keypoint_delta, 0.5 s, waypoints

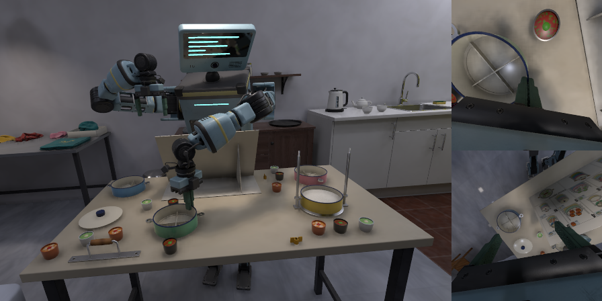R -327 123 1034, -1 100 0, 98 1 -20, 110. L -151 424 752, 1 100 0, 59 -1 80, 2. Base. Camera 1287, -1 29 96, 100 5 0

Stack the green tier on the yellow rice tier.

R500500500 L576381485497500497502501505
